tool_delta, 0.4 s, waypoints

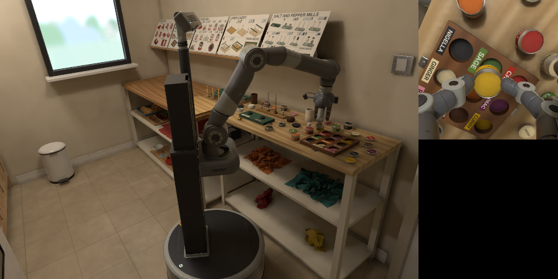R 536 577 1348, -5 100 6, 44 -3 90, 35, tips 0 -31 175, 30 95 176, 0 27 177, -30 95 176. Base. Camera 675, -3 42 91, 100 8 0

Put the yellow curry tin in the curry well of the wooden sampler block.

R403499494499495500485t500511497i500500500m500484495r500500500 B500500501
